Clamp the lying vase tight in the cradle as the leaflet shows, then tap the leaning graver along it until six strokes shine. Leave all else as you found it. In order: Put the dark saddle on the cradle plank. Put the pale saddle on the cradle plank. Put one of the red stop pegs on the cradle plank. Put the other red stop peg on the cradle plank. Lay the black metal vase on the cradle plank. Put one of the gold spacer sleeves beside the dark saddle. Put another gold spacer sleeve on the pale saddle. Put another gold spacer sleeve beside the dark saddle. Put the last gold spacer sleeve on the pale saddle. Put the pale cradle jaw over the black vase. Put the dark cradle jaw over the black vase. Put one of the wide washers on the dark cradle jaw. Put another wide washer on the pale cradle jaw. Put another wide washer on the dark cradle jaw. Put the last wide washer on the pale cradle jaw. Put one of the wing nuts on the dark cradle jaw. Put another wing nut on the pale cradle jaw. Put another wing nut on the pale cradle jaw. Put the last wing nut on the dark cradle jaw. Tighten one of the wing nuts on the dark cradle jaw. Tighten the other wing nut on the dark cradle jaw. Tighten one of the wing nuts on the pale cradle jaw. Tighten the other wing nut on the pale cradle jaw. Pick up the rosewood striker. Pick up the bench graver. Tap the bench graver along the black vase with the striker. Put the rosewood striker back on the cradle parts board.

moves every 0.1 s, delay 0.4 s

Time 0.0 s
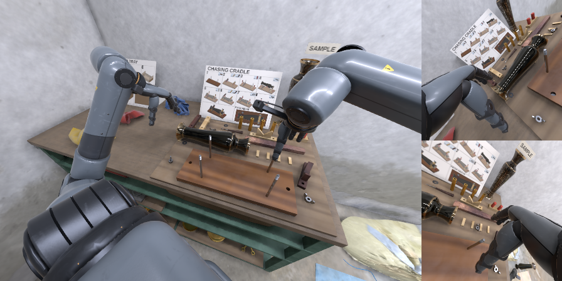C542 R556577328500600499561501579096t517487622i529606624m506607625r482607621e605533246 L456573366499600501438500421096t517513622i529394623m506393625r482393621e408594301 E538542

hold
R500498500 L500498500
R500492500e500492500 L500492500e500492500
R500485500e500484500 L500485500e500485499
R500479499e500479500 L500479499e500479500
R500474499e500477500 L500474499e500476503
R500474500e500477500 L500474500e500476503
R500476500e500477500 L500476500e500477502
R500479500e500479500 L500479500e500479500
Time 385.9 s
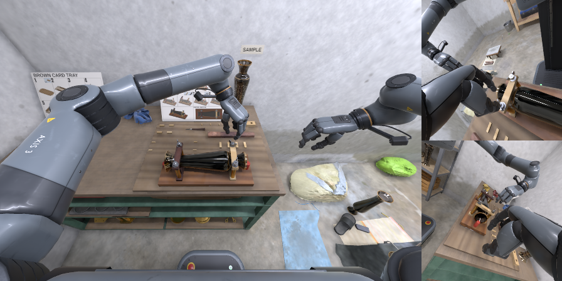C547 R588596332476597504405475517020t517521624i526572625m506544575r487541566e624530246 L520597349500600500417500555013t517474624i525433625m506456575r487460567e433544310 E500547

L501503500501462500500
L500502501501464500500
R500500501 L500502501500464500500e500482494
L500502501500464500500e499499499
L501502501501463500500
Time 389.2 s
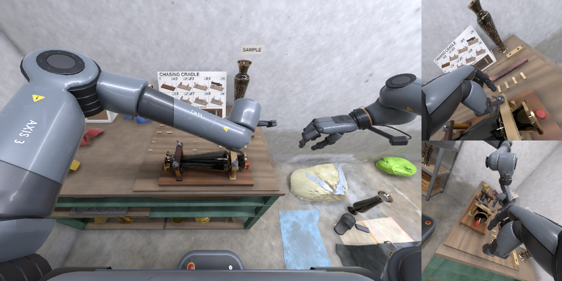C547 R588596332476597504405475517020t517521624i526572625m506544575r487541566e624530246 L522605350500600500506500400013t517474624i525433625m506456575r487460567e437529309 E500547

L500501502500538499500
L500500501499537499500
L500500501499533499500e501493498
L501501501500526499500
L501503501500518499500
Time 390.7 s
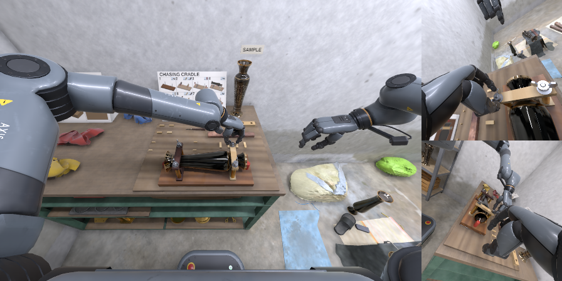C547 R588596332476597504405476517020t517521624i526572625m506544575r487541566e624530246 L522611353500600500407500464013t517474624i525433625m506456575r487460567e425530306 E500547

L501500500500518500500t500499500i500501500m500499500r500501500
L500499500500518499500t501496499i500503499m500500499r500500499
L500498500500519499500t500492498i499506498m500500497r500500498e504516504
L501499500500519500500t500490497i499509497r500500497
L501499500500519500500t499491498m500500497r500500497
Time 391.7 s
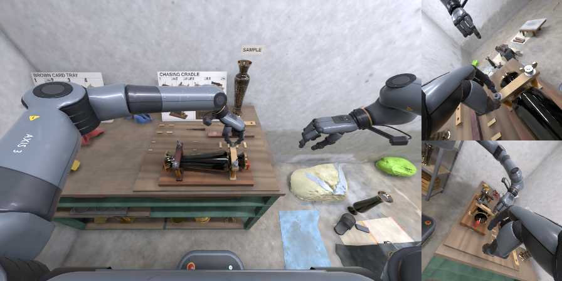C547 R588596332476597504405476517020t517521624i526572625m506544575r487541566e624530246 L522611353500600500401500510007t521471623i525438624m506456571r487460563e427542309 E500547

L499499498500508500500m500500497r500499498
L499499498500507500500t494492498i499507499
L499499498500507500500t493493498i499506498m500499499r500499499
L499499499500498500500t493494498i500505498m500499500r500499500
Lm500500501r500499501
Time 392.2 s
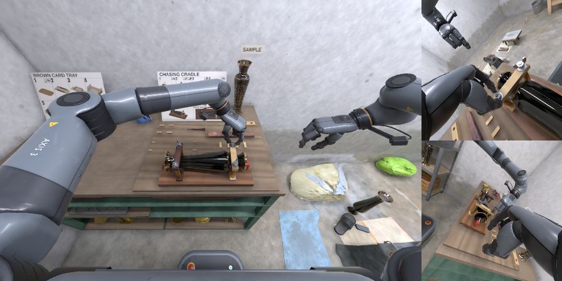C547 R588596332476597504405476517020t517521624i526572625m506544575r487541566e624530246 L522611353500600501406500534008t524471624i525437625m506456566r487460559e432548310 E500547

Lm500500502
Lr500500501
L500499499
L500499499500499500500i500505499m500500501r500501501
L500499499500494500500t495499500i500501500m500501503r500501503
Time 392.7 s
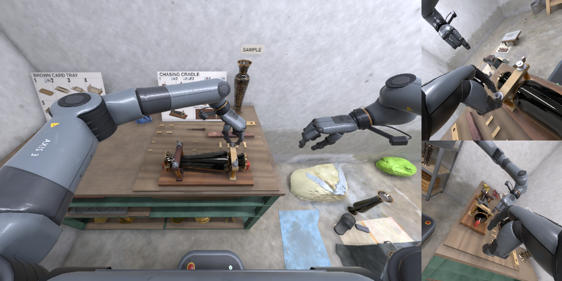C547 R588596332476597504405476517020t517521624i526572625m506544575r487541566e624530246 L522611353500600501406500534009t524471624i525436625m506456565r487458558e432549310 E500547

L499499499500486500500t494505500i500495500m500500506r500501506
L500500499500477501500t494507500i501492500m500500506e484482495
L500493499500476501500t494507499i501491500m500500506r500501505
L500477499500486500500t496506499
L499467496500492500500t499502500i500499500r500500502
L498472491500486501500
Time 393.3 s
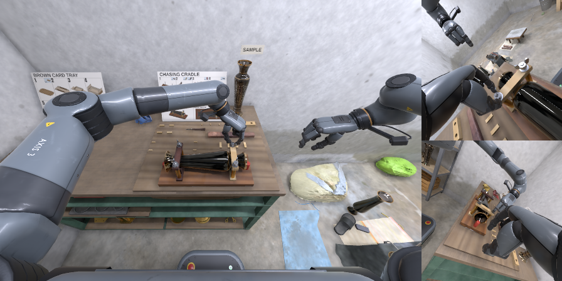C547 R588596332476597504405476517020t517521624i526572625m506544575r487541566e624530246 L522611353500600501403500523009t522472624i525436625m506456569r487459562e430547310 E500547

L497484487500478501500e489465489
L497493485500473500500e492462487
L497498484500470500500t500499500e495466487
L497501482500469500500e492485491
L498501482500468500500e491502497
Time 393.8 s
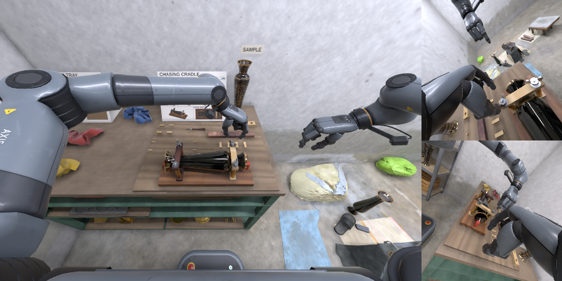C547 R588596332476597504405476517020t517521624i526572625m506544575r487541566e624530246 L522601352500600501400500496021t516480623i526428625m506456575r487460567e423534306 E500547

L497501481500466500500
L497500480500464500500
L498500479501463499500
L498501478501463500500
L497502478500463500500
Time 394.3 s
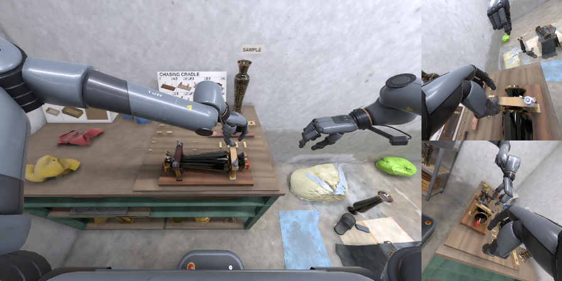C547 R588596332476597504405475517020t517521624i526572625m506544575r487541566e624530246 L521598342499600500418499443020t517479624i526429625m506456575r487460567e419523302 E500547

L497502479500462500500e532493507
L497502480500464501500
L498503482499467502500
L499506486499474501500
L499510490499484501500
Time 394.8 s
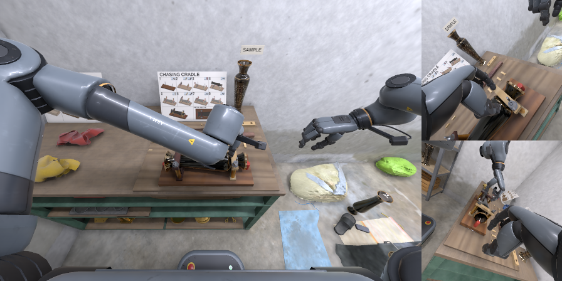C547 R588596332476597504405476517020t517521624i526572625m506544575r487541566e624530246 L519599330500600500472500404020t517479624i526429625m506456575r487460567e424524304 E500547

L498512494499493501500
L499510497
L500506499
hold
hold
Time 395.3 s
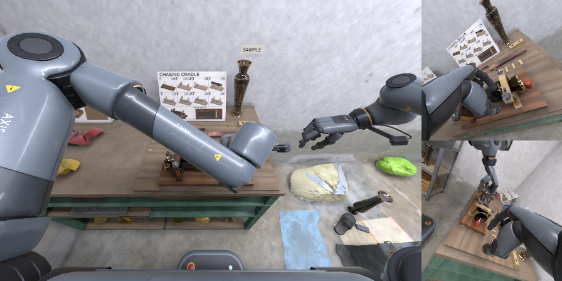C547 R588596332476597504405476517020t517521624i526572625m506544575r487541566e624530246 L519601322501600500523500403020t517479624i526429625m506456575r487460567e438524307 E500547

hold
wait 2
L499504500501499500500
L499509500
L501512501500499500500
L504512503
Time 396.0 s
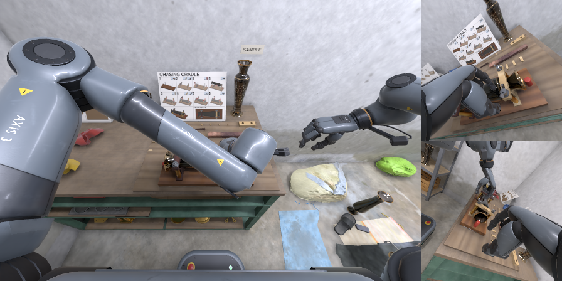C547 R588596332476597504405476517020t517521624i526572625m506544575r487541566e624530246 L519604321500600500525500403020t517479624i526429625m506456575r487460567e440525308 E500547

L509508504
L514503503
L517500499
L517499493e517499500
L514499488i500501500
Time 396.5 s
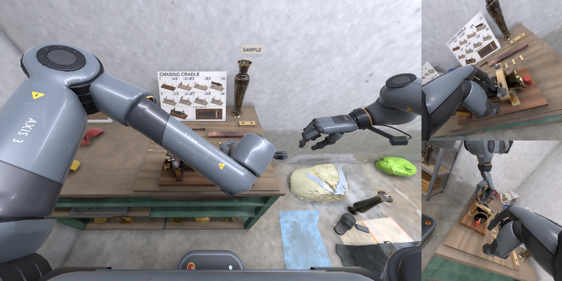C547 R588596332476597504405476517020t517521624i526572625m506544575r487541566e624530246 L519609322500600500526500404020t517479624i526429625m506456575r487460567e442528309 E500547

L509500485
L501500484i499504500
L494500486
L487500490i499506500
L482500495
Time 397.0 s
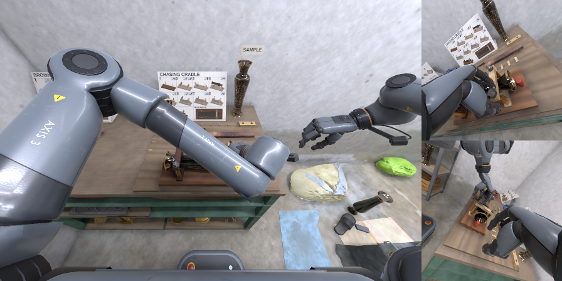C547 R588596332476597504405476517020t517521624i526572625m506544575r487541566e624530246 L527610321500600500527500404021t517479624i526426625m506456575r487460567e449529309 E500547

L480500501i499505499
L481501506
L484501512
L490502515i500497500e489497499
L498502516i500495501e497498499
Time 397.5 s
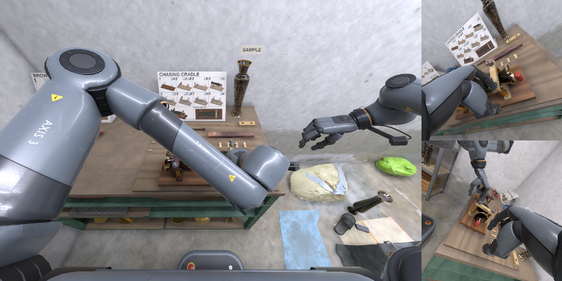C547 R588596332476597504405475517020t517521624i526572625m506544575r487541566e624530246 L523610315500600500526500403020t517479624i526429626m506456575r487460567e447529309 E500547

L506502515i500493501e504500500
L513501511i501493501
L517500505i500494501
L518500497
L518500492i500497500
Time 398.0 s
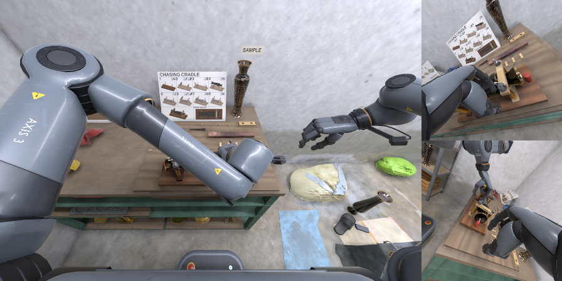C547 R588596332476597504405476517020t517521624i526572625m506544575r487541566e625530247 L518610320500600500526500403017t517479624i525435624m506456575r487460567e441528309 E500547

L514500488
R501500499 L508500486i500502499
L500500484i499504500
L493500486i499506500
R499499500 L486500490i499508500
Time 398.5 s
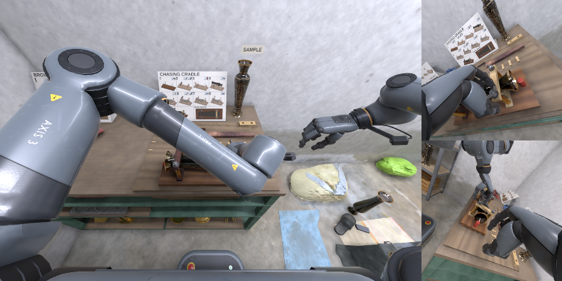C547 R588596332476597504405476517020t517521624i526572625m506544575r487541566e625530246 L525610322500600500527500404021t517478624i526425626m506456575r487460567e448529309 E500547

L482500496i499508499
L478501502i499506499e483495499
L480501507i500503499
R498500500 L484501512
L490502515
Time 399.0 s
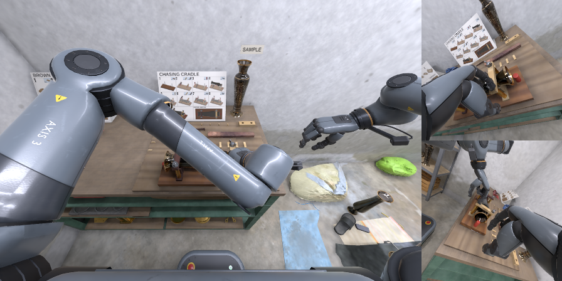C547 R588596332476597504405475517020t517521624i526572625m506544575r487541566e624530246 L525610315500600500526500403021t517479624i526426625m506456575r487460567e448529309 E500547

L498502516i500495501
L507502515i500494501
R501500500 L514501510i500494501
L518500503i500495501
L518500497i500496501
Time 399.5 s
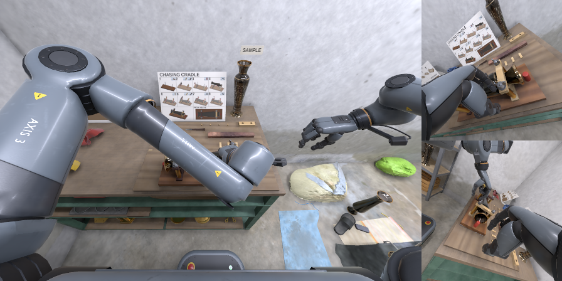C547 R588596333476597504405476517020t517521624i526572625m506544575r487541566e624530247 L518610319500600500526500403017t517479624i525434624m506456575r487460567e441528309 E500547

L518500492i500497501
R501500500 L514500488e516499499
L508500485i500503499
L499500484
R499499500 L492499486i499506499
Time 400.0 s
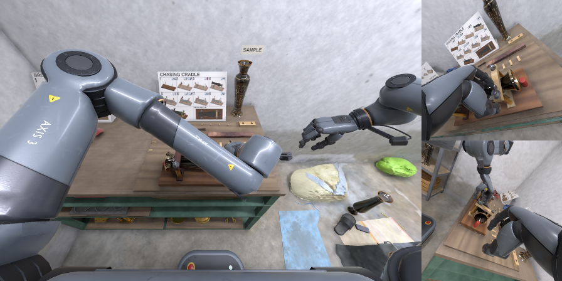C547 R588596332476597504405476517020t517521624i526572625m506544575r487541566e624530246 L524610323500600500527500404021t517478624i526426625m506456575r487460567e446530309 E500547

L485499491i499507499
L481500497i499508499
R499500499 L480501503
L481501507
L485501512
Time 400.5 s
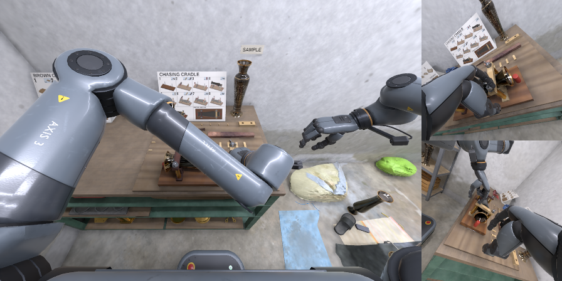C547 R588596332476597504405475517020t517521624i526572625m506544575r487541566e624530246 L526610316500600500526500403022t517479624i526424625m506456575r487460567e450529309 E500547

R498500501 L491502516e491498499
R499500501 L499503516i500496501e497499500
L507502515i500494501e504501501
L514501509i500494501e512502501
R501500500 L518500503i500494501
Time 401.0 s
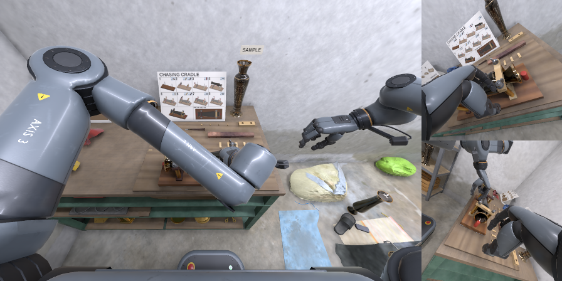C547 R588596332476597504405475517020t517521624i526572625m506544575r487541566e624530247 L518610318500600501526500403017t517479624i525434624m506456575r487460567e442528309 E500547

L519500496
L517500491
R501500500 L513500487
L507499485i500503500
R500500499 L499499485
